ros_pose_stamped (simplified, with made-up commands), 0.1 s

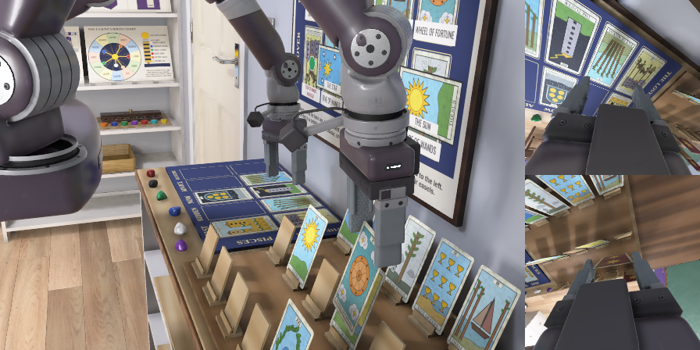R 427 -416 205, 11 3 -99, -14 -99 -5, 70. L 533 105 91, 2 -10 -100, 29 -95 10, 79. Base. Camera 109 -901 481, 33 88 -34, 94 -34 2
right_pose: {position: {x: 0.4269, y: -0.4160, z: 0.2046}, orientation: {x: -0.996, y: 0.071, z: -0.052, w: 0.019}}
right_gripper: {position: 0.0698}
left_pose: {position: {x: 0.5330, y: 0.1052, z: 0.0914}, orientation: {x: 0.988, y: 0.147, z: 0.003, w: 0.049}}
left_gripper: {position: 0.0787}
base: {forward: 0.0000, left: 0.0000, turn_left: 0.000}

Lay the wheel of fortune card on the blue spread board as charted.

right_pose: {position: {x: 0.4238, y: -0.3540, z: 0.2111}, orientation: {x: -0.981, y: 0.171, z: -0.060, w: 0.066}}
right_gripper: {position: 0.0687}
left_pose: {position: {x: 0.5196, y: 0.0984, z: 0.1105}, orientation: {x: 0.961, y: 0.262, z: -0.010, w: 0.091}}
base: {forward: 0.0002, left: -0.0001, turn_left: 0.000}
